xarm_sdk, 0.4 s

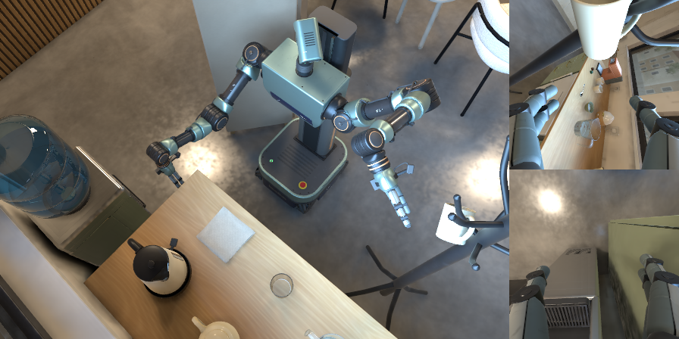R 665 -250 761, 3 -1 -100, 2 100 -1, 126, tips 0 -75 146, 12 74 147, -12 74 147. L 373 616 1290, 32 86 -40, 53 19 82, 104, tips 0 61 145, 12 -61 146, -12 -60 146. Camera 861 577 2425, -26 -31 -92, -67 74 -6
right.set_servo_cartesian([664.5, -250.3, 760.8, -179.4, 2.0, 179.0])
right.set_gripper_position(850)
right.move_thumb(0.0, -74.9, 145.6)
right.move_index(11.5, 73.6, 146.7)
right.move_middle(-11.5, 73.6, 146.7)
left.set_servo_cartesian([373.3, 615.5, 1290.2, 115.8, -23.7, 148.9])
left.set_gripper_position(704)
left.move_thumb(0.0, 61.2, 145.4)
left.move_index(11.5, -60.7, 146.2)
left.move_middle(-11.5, -60.2, 146.3)

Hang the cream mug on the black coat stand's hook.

right.set_servo_cartesian([664.3, -250.1, 761.0, -179.5, 2.0, 179.0])
left.set_servo_cartesian([376.8, 612.5, 1287.2, 116.0, -23.6, 148.7])
left.set_gripper_position(707)
left.move_thumb(0.0, 61.6, 145.3)
left.move_index(11.5, -60.9, 146.1)
left.move_middle(-11.5, -60.9, 146.9)
